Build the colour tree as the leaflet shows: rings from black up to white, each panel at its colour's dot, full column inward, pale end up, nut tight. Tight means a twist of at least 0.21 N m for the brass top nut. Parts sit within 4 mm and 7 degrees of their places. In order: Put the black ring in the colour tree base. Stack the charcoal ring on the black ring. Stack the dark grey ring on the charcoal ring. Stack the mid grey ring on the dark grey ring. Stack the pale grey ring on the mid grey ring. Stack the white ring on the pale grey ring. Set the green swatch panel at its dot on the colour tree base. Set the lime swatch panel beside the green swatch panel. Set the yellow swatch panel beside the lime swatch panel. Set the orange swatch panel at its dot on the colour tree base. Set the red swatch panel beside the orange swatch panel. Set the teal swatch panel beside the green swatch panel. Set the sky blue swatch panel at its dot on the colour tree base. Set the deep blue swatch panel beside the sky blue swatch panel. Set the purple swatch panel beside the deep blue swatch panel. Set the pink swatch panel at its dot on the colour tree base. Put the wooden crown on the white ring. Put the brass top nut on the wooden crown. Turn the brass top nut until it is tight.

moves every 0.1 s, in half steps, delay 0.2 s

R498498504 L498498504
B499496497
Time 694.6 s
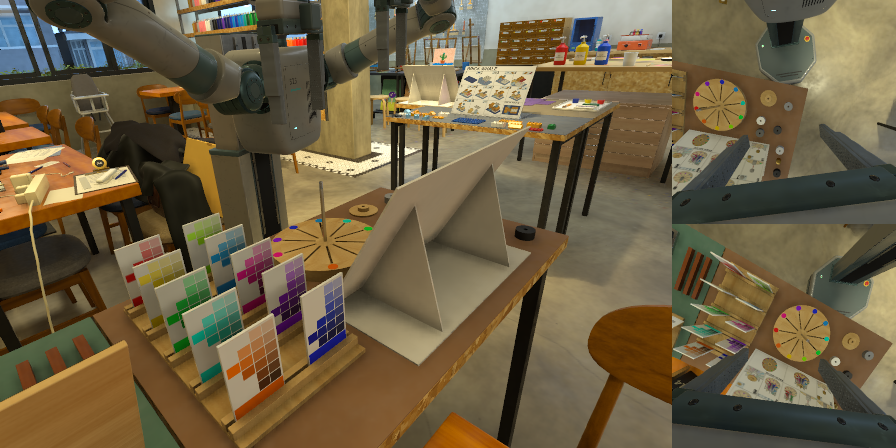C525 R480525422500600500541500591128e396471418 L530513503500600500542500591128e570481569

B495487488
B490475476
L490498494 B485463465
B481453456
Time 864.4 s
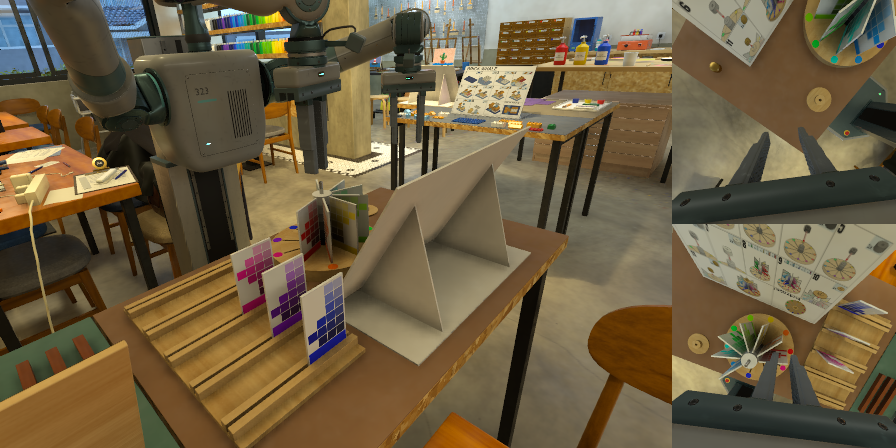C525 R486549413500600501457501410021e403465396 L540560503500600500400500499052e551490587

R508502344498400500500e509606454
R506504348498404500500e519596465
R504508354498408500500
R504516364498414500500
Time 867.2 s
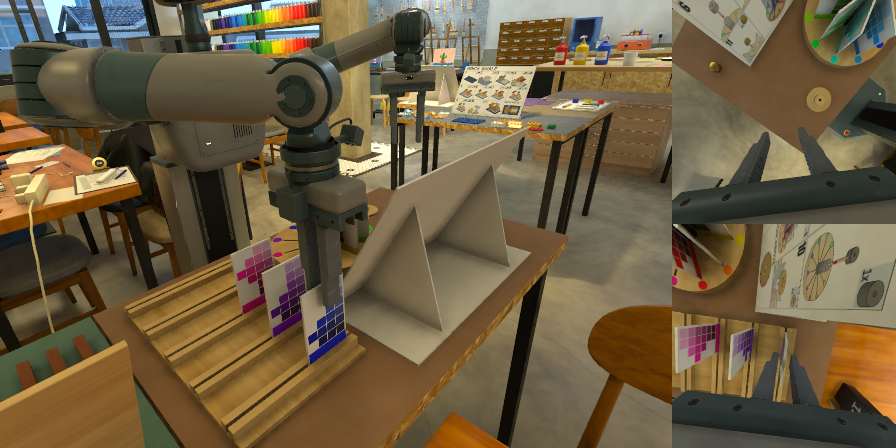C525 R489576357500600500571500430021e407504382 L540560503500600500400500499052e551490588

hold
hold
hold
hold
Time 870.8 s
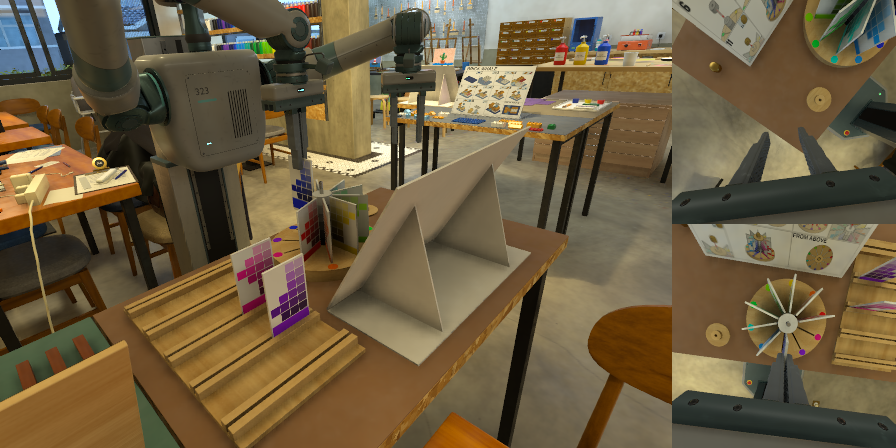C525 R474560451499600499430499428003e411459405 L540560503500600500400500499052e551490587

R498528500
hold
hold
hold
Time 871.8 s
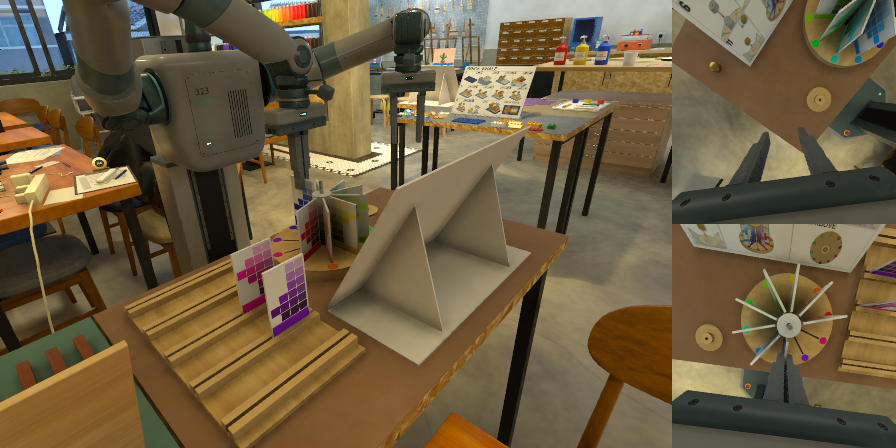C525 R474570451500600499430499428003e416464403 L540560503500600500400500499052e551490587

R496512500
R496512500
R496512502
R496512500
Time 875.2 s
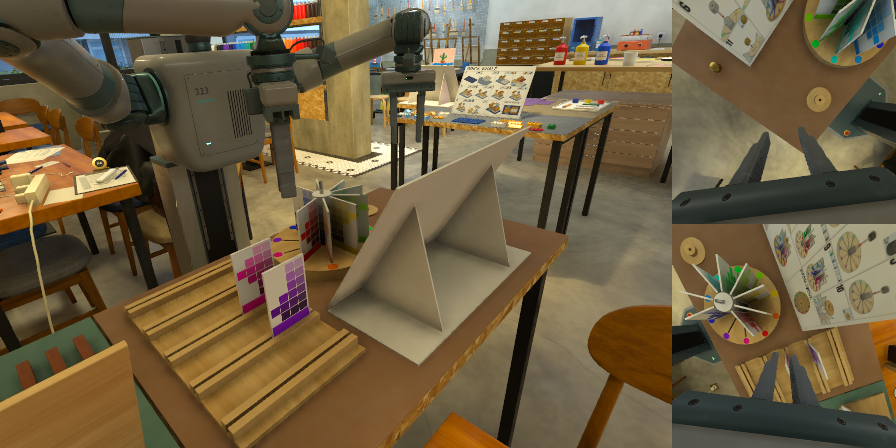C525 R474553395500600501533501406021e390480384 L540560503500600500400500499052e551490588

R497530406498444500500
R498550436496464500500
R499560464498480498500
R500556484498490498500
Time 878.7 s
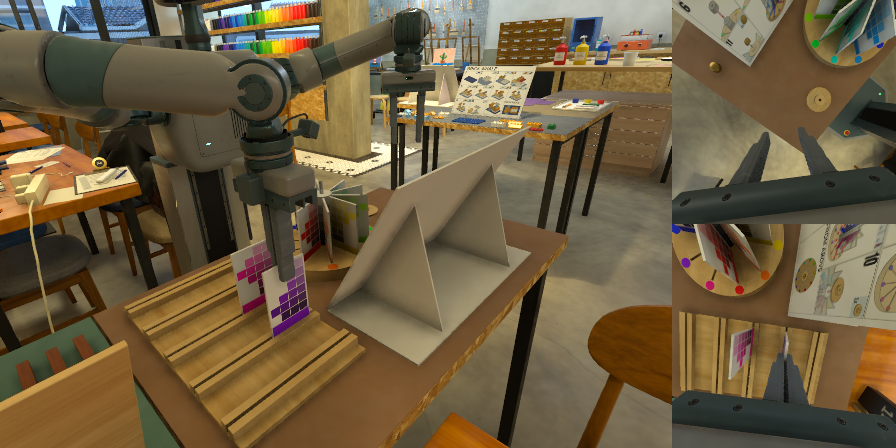C525 R473576372500600500571500430003e389497378 L540560503500600500400500499052e551490587

R497378530500512500500
R495354554500520500500
R493346594500534500500e501408532
R491352626500546500500
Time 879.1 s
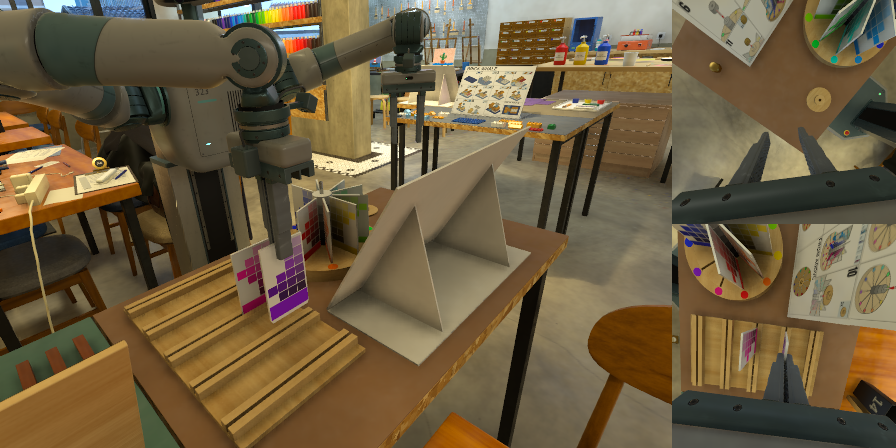C525 R473564373500600500570500428003e388492379 L540560503500600500400500499052e551490588

R488380652500556500500
R487412666502562502500
R485450672502566502500
R485474674502566500500e525432545
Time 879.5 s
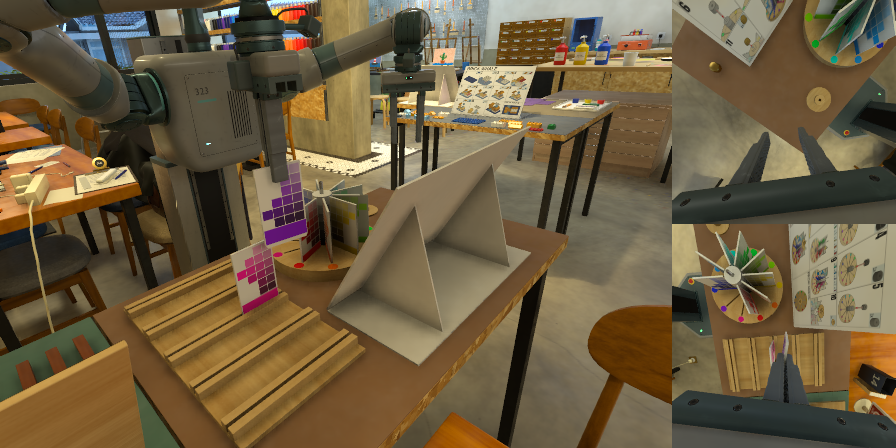C525 R473540391501600499551499414003e387477385 L540560503500600500400500499052e551490587

R481492673502564500500e527432549
R481498667502562500500
R480502645502554500500
R483508619502546500500
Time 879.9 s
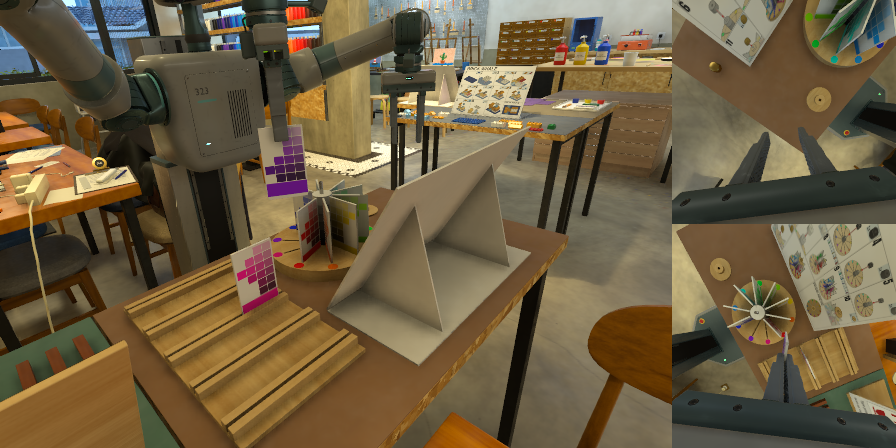C525 R471534419501600499517499402003e390465392 L540560503500600500400500499052e551490587

R488532584502532500500
R493560554504520500500
R499594526502510500500e538528493
R500620510e542544483
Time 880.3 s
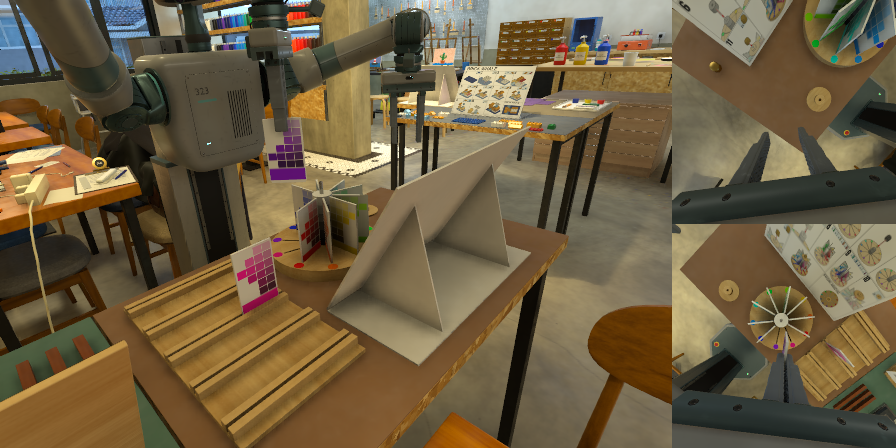C525 R468535440500600499490499401003e395456399 L540560503500600500400500499052e551490587

R504628502e547550481
R504624502e547554481
R504602502e540548483
R500578502e530540487
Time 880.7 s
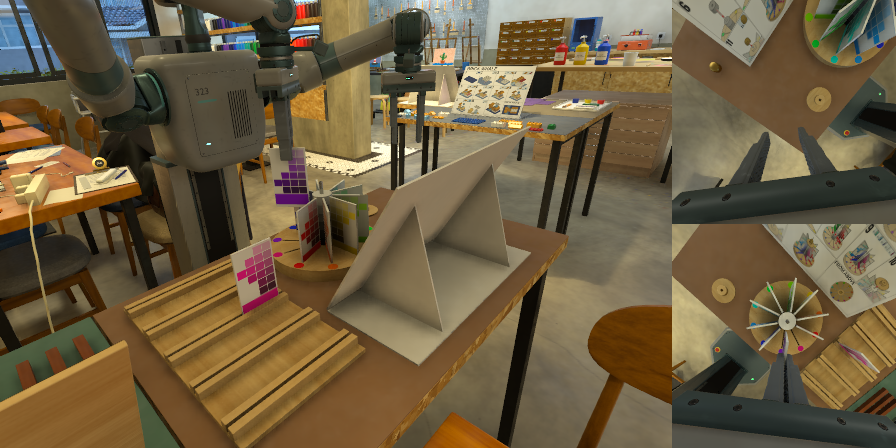C525 R469553443500600499485499401003e401462398 L540560503500600500400500499052e551490587

R498548500e518526492
R496528500e510516494
hold
R498504500
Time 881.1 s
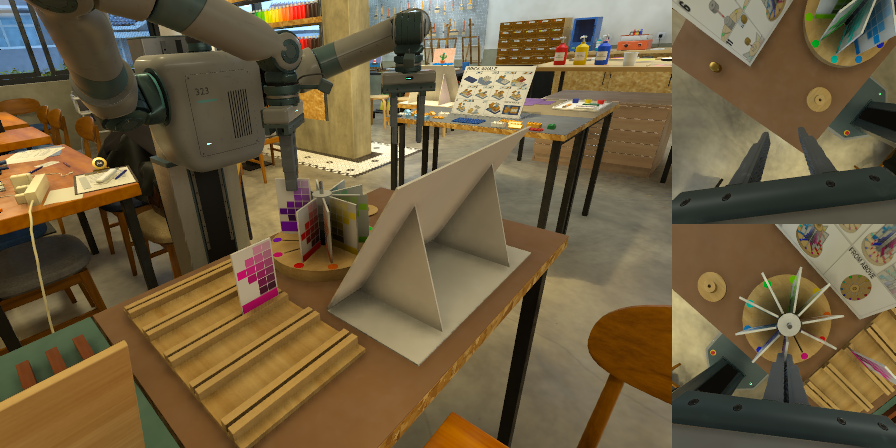C525 R470568443500600500486500401003e407468396 L540560503500600500400500499052e551490587

hold
hold
hold
hold
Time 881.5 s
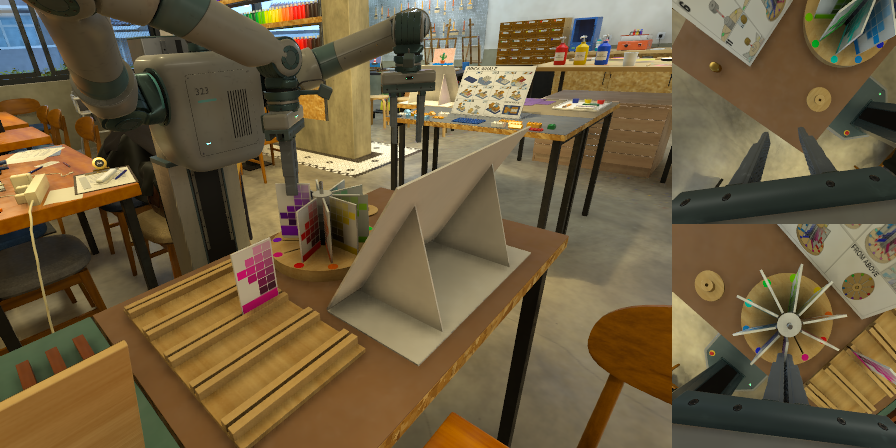C525 R470569443500600499486499401003e408469395 L540560503500600500400500499052e551490587

R496500500
R496504500
R496508502
R498510500
R498510500
R498510500
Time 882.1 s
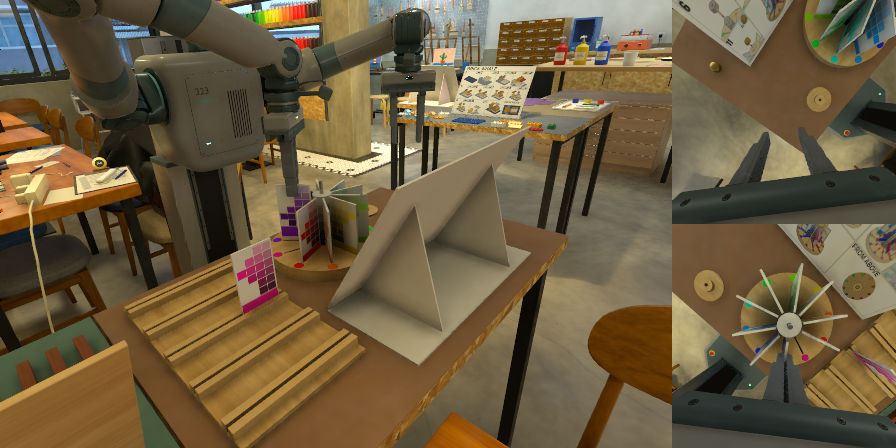C525 R470570443500600499486499401003e408469395 L540560503500600500400500499052e551490587

R496510500
R496510500
R496512500
R498512500
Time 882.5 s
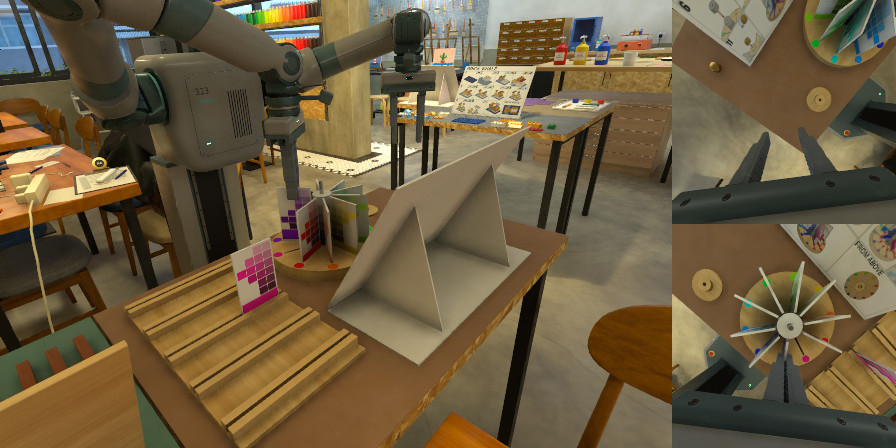C525 R470572443500600500486500401003e409470395 L540560503500600500400500499052e551490587

R498512500
R498510500
hold
hold
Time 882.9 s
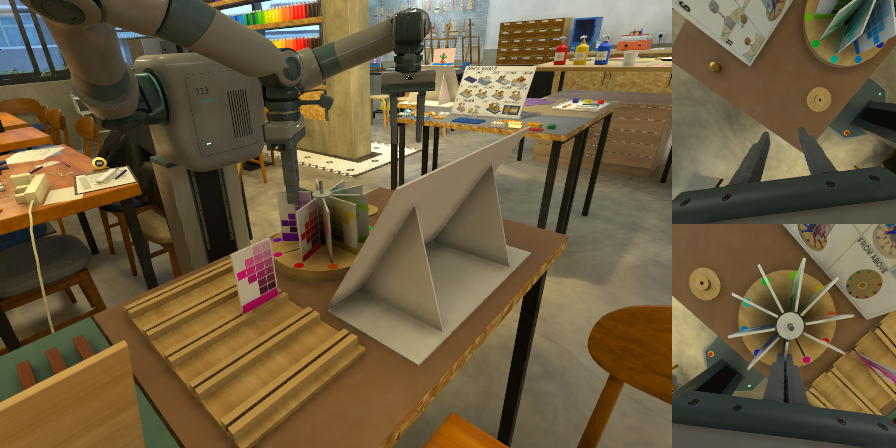C525 R470574443500600500485500401003e409472395 L540560503500600500400500499052e551490587

R496500500
hold
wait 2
R498500500500500500515
hold
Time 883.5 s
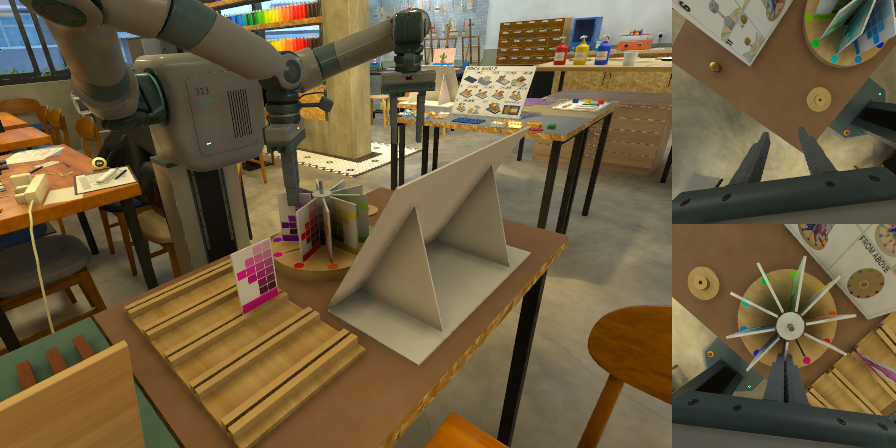C525 R470575443500600500485500401003e410472395 L540560503500600500400500499052e551490587

hold
hold
R498496500
R496488500
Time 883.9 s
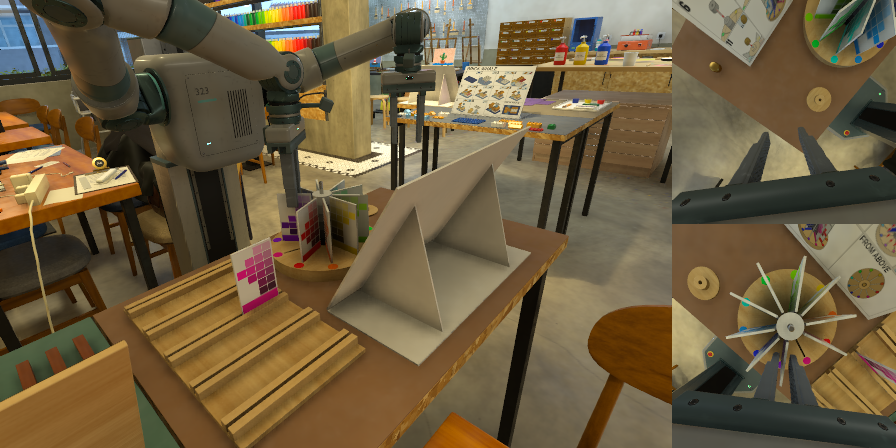C525 R470576443500600500485500401018e410472395 L540560503500600500400500499052e551490587

R496476500
R496452498
R496432494500498500500
R493428478500490500500
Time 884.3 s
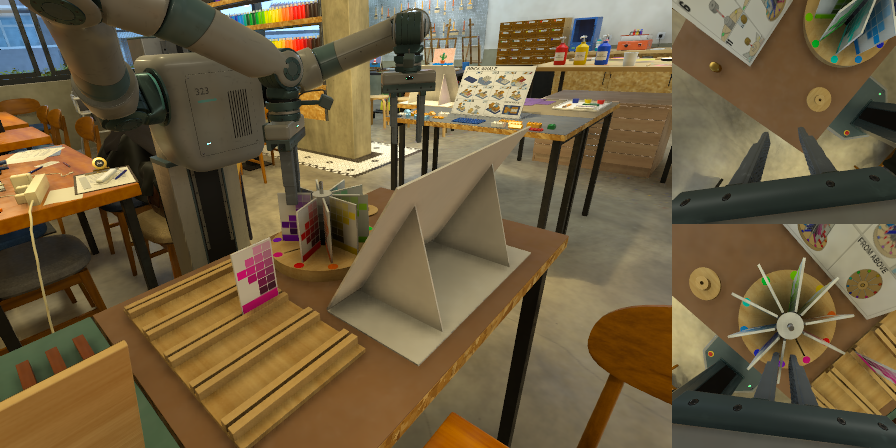C525 R470573443500600500486500401018e409472395 L540560503500600500400500499052e551490587

R489438456500478500500e450490485
R482460422500462500500e435512468
R477480393500448500503e425534454
R470494365500436500500e414552444
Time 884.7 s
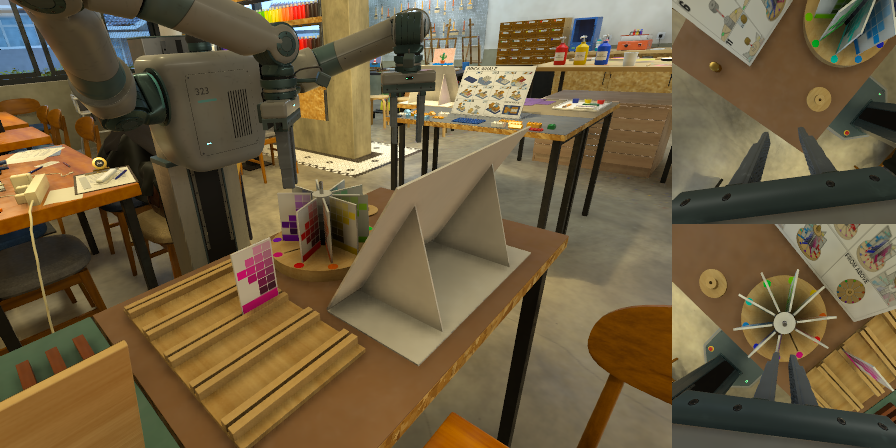C525 R469563439500600499493499400018e403468394 L540560503500600500400500499052e551490587

R466498349500430500500e412560446
R466498341500426500500e413560452
R466500343500426500500e421558460
R468500357498430500500
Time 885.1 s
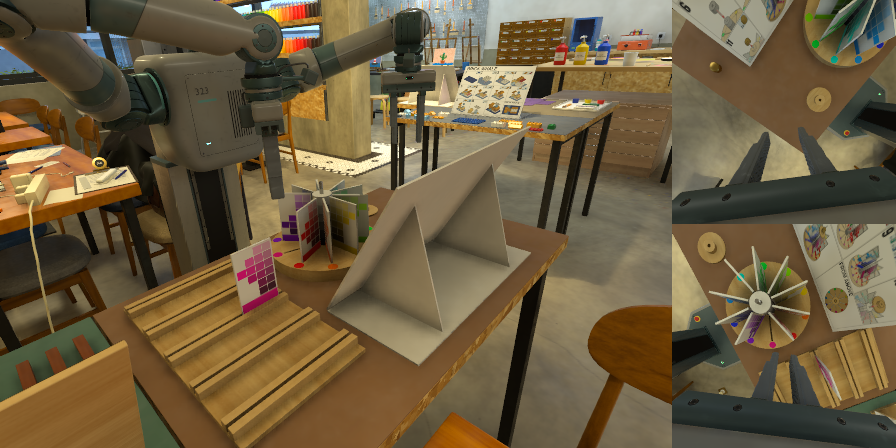C525 R465561417501600500528500404021e389474386 L540560503500600500400500499052e551490587

R470500373498438500500
R477504403498452500500
R484510430498466500500
R491514460498480500500
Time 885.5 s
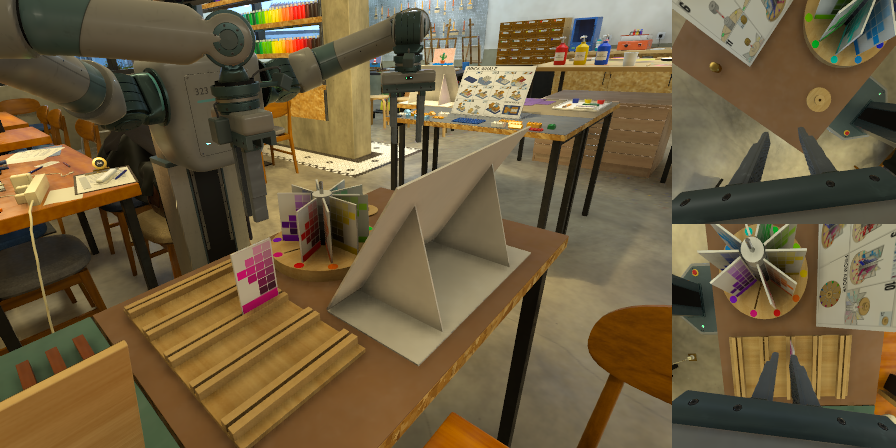C525 R460561394501600501562500422021e377483380 L540560503500600500400500499052e551490588

R495518480
R496514492498496500500
R498510498
hold
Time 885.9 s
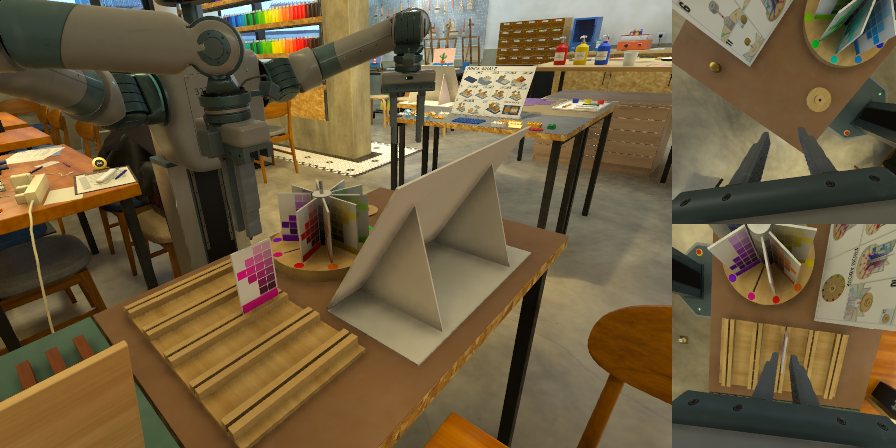C525 R458564387500600501571500429021e374487379 L540560503500600500400500499052e551490587

hold
hold
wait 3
R500498502
hold
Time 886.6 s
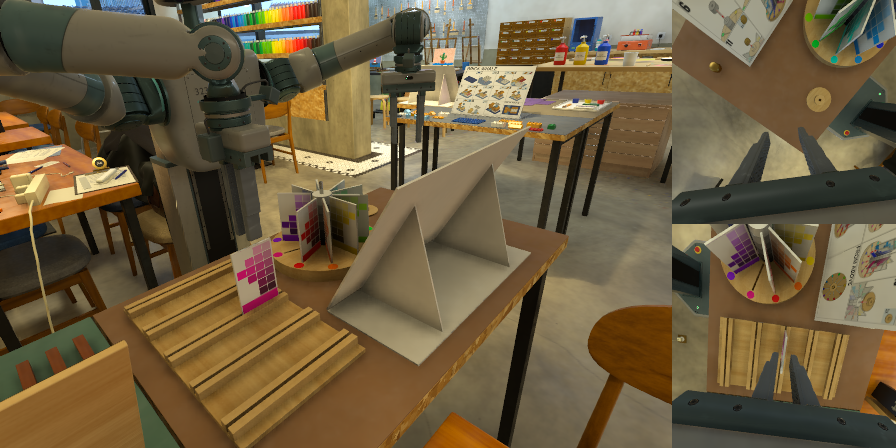C525 R458565386500600500571500430021e374488378 L540560503500600500400500499052e551490587

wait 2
R498510502
R498520502
R498534502500498500500
R498542500e510516496
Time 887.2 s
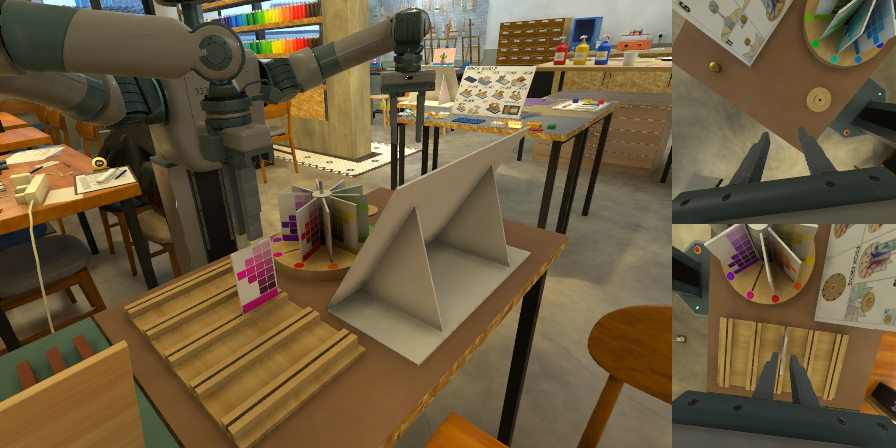C525 R459565387500600500571500430021e374488378 L540560503500600500400500499052e551490587

R498544500
R498538500
R498528502
R498518502
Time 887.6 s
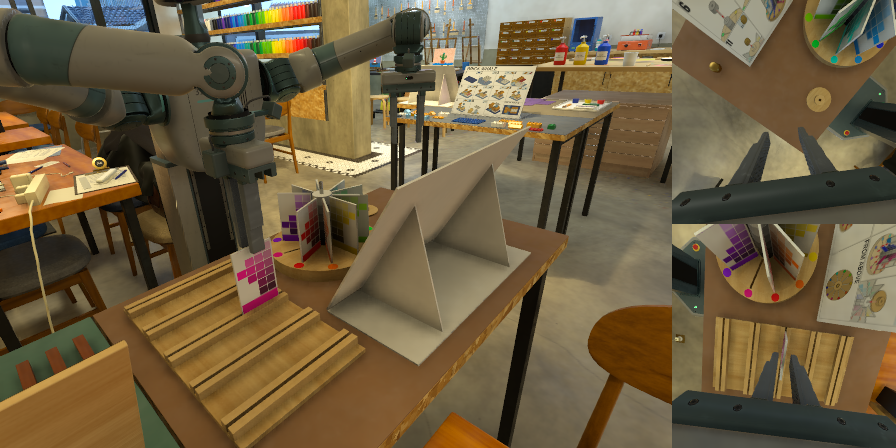C525 R459572387500600500572500430021e375490378 L540560503500600500400500499052e551490587

hold
hold
hold
R498498500500500500479
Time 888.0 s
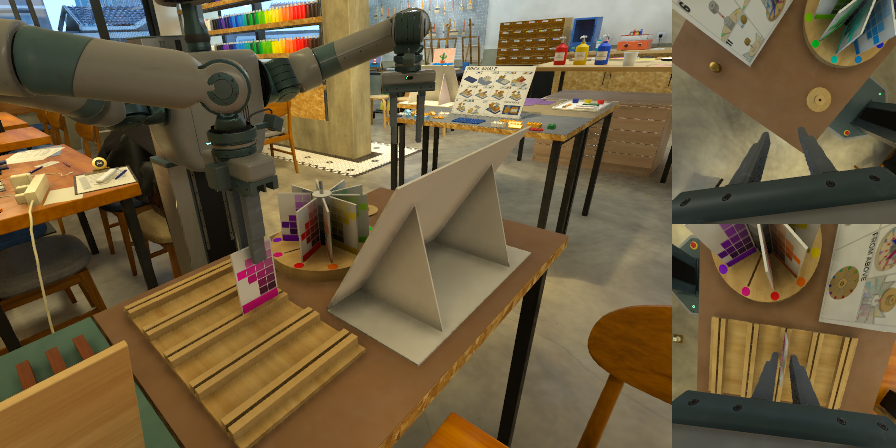C525 R459576387500600500572500430021e375492377 L540560503500600500400500499052e551490587

hold
hold
hold
R500498502
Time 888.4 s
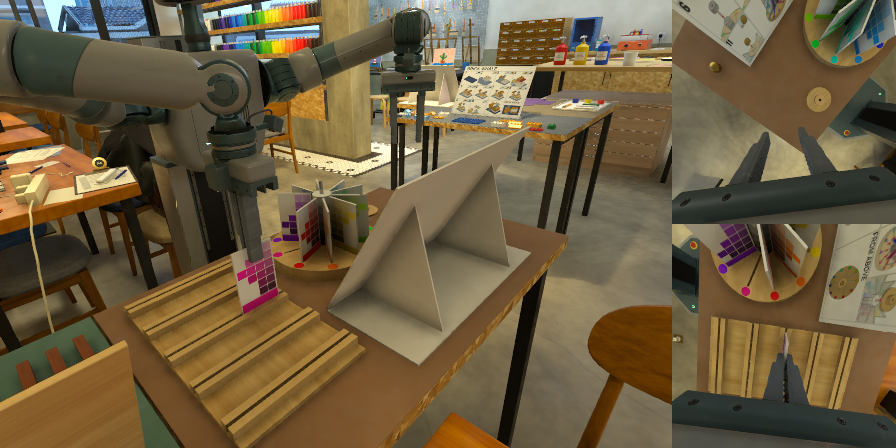C525 R459576387500600500572500430003e375492377 L540560503500600500400500499052e551490587

hold
hold
hold
R498490500
R498476502
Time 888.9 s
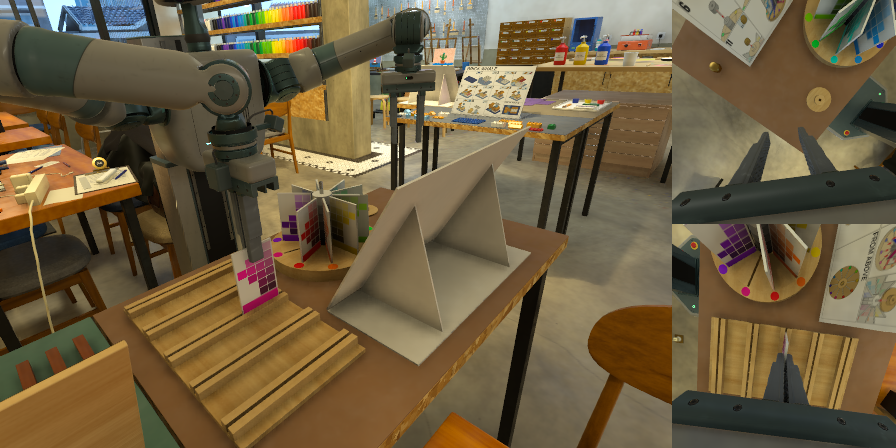C525 R459576387500600500572500430003e375492377 L540560503500600500400500499052e551490587

R498444504
R500410510500502500500
R507374530500506500500e507438522
R514352558500512500500e519420531
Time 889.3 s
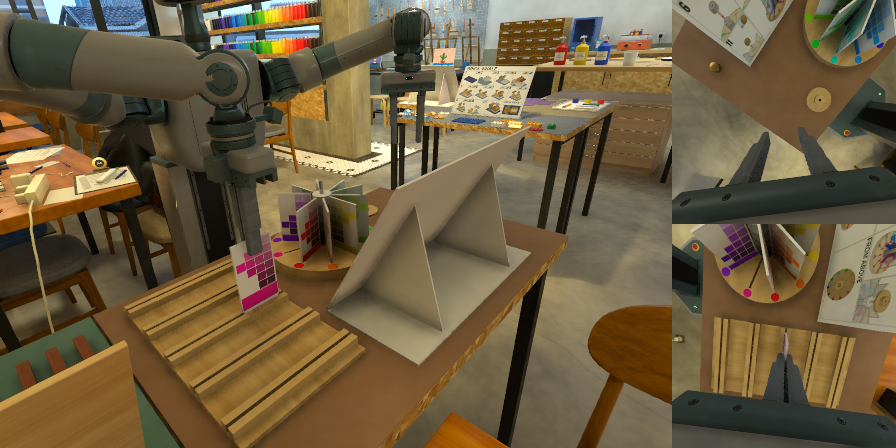C525 R459571387500600500572500430003e375491378 L540560503500600500400500499052e551490587

R525344595500518500500e535406541
R532352627500524500500e551402551
R536382649500528500500e566410554
R536418657500530502500e572420556
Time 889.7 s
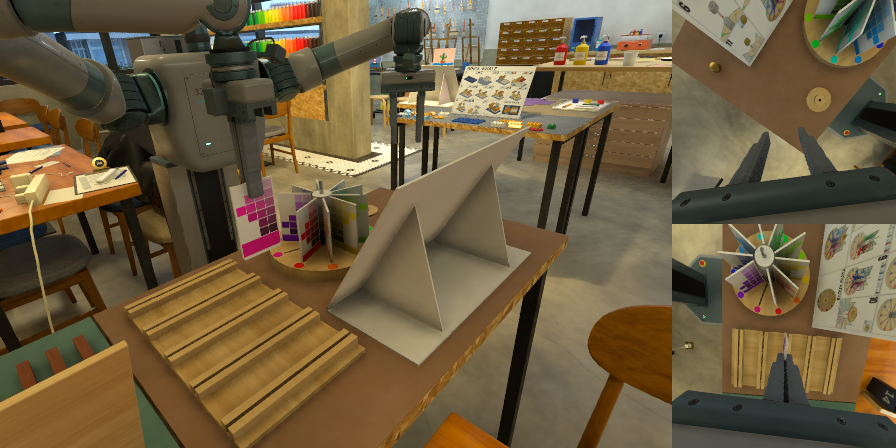C525 R462548397501600500566500425003e376479382 L540560503500600500400500499052e551490587

R532456649502528500500e571436552
R526486631502524500500
R519520600502520500500
R512552570502514500500
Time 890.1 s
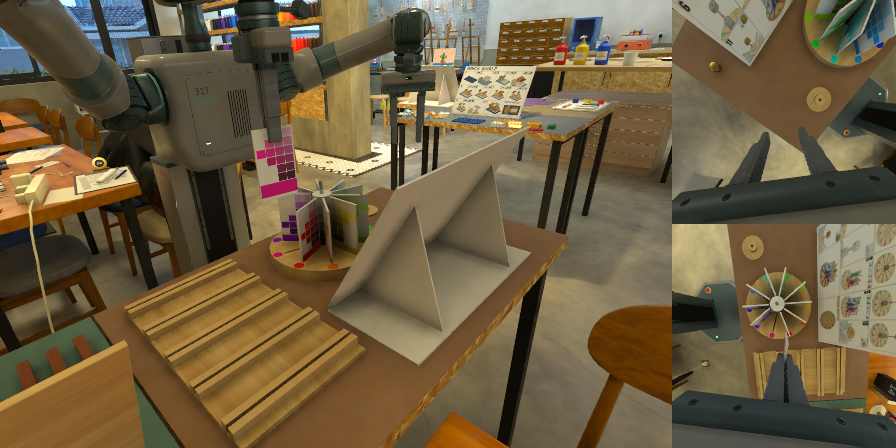C525 R468535421500600499553499415003e387465391 L540560503500600500400500499052e551490587

R507590540
R505618520e540546485
R504630510e541554481
R506626506e542554483
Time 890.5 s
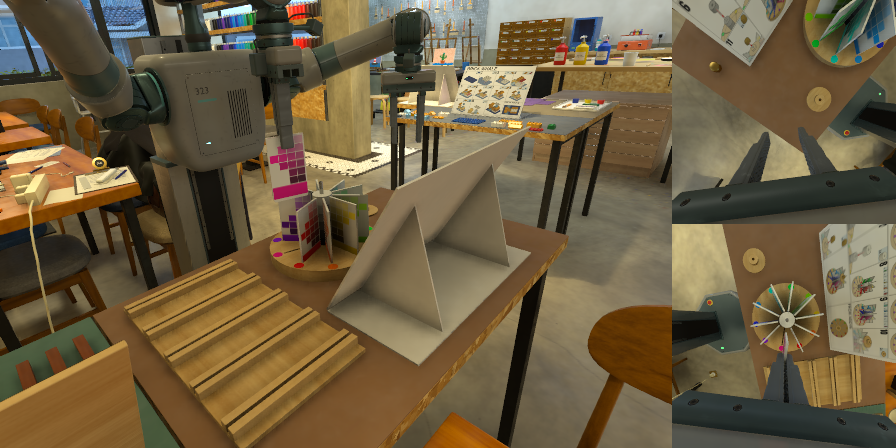C525 R470544433500600500547500412003e395463395 L540560503500600500400500499052e551490587

R504604506
R500582504
R498552502
R498530500
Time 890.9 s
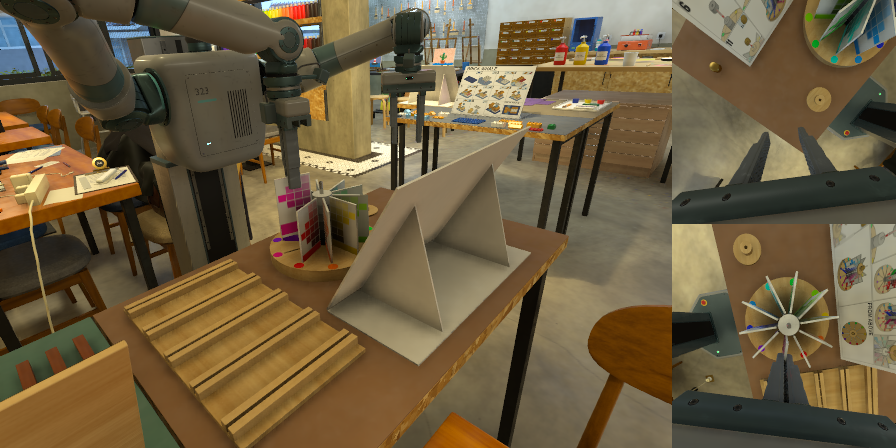C525 R472564434500600500547500412003e402471392 L540560503500600500400500499052e551490587

hold
hold
hold
hold
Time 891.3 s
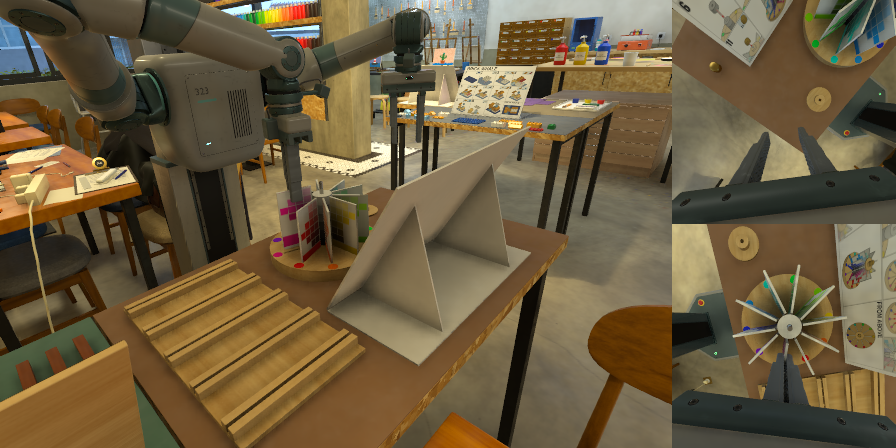C525 R472570434500600500547500412003e404475391 L540560503500600500400500499052e551490587

R496500500
R496502498
R496504498
R496508498
R496510500
R496510500
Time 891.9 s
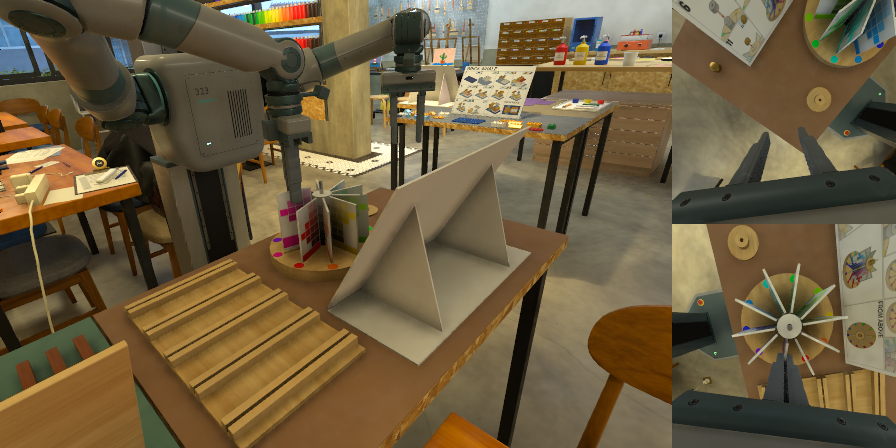C525 R472570434500600500547500412003e404475390 L540560503500600500400500499052e551490587

R498510500
R498512500
R498512500
R498512500
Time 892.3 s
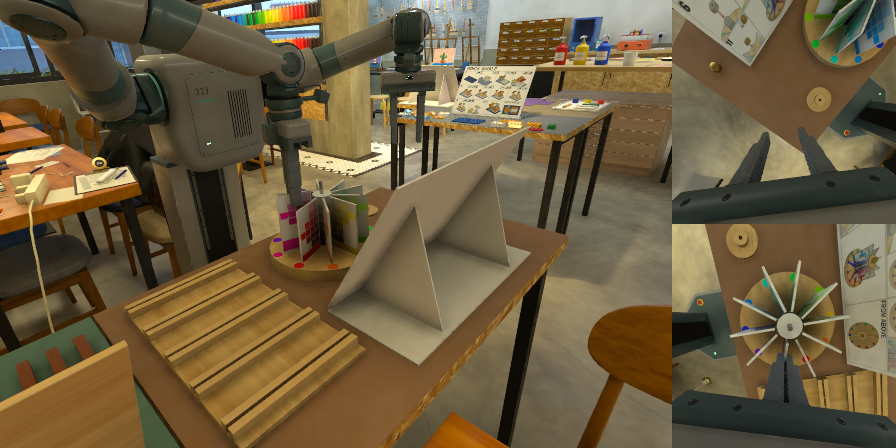C525 R471572434500600500547500412003e404476390 L540560503500600500400500499052e551490587

R496510500
R496510500
R496508500
R498506500
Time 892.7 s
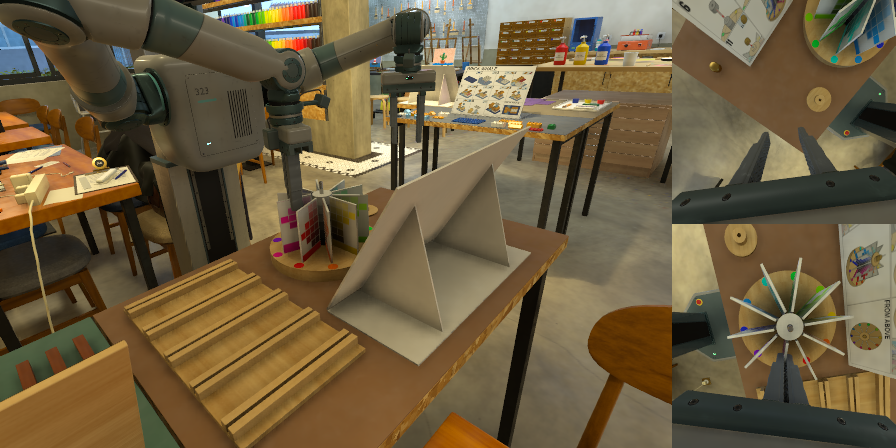C525 R472574434500600500547500412003e405477390 L540560503500600500400500499052e551490587

hold
hold
hold
hold
hold
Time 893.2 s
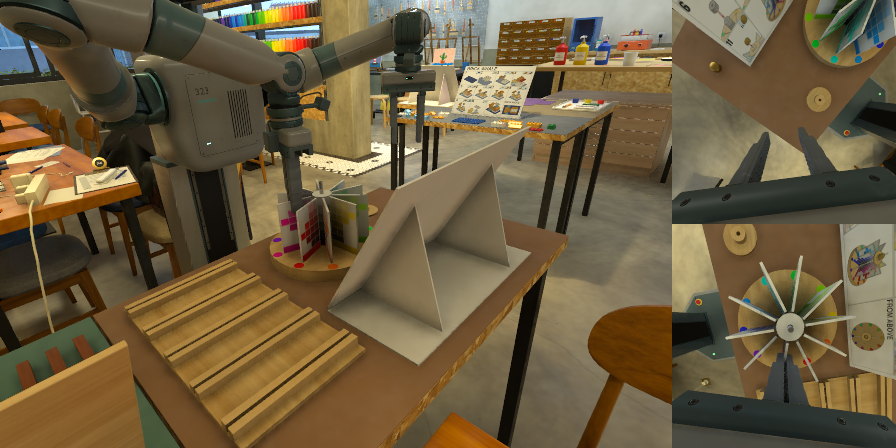C525 R472575434500600500547500412003e405478389 L540560503500600500400500499052e551490587

R496500498
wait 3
R496500500498502500515
hold
hold
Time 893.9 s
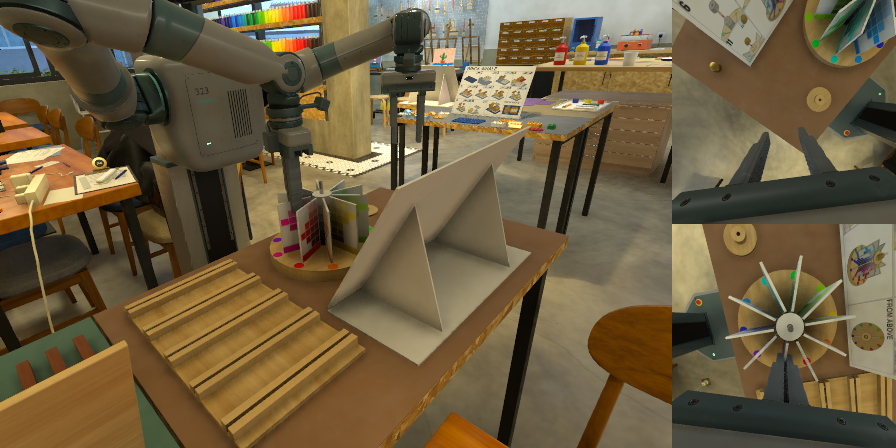C525 R471575433500600500547500412003e405478389 L540560503500600500400500499052e551490587

R498498500
R498492500 L494498500
R498484500 L490498498
R496464498 L474504493
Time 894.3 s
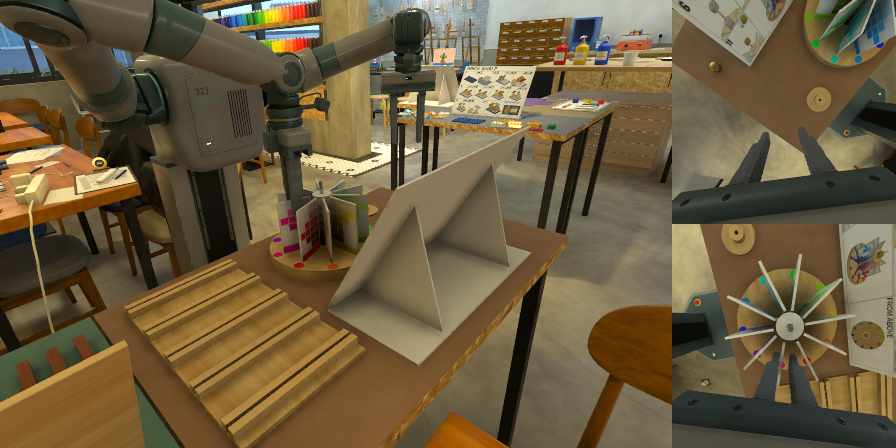C525 R471576433500600500546500411018e405478389 L540560503500600500400500499052e551490587

R492438494e476470505 L452512485
R481422481e456464501 L423536478
R465422463e434470492 L399564471
R442440438e409488478 L387594467
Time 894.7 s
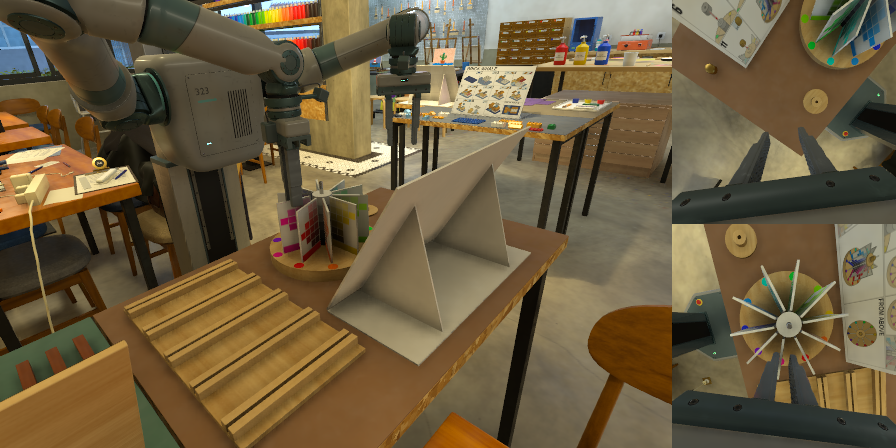C525 R471569433500600500546500411018e403476390 L535561502500600500400500499052e552490586

R422466412e387508467 L387614467
R405486391e369526460 L403618471
R395494379e357538462 L425612478
R389496375e353544468 L450596487
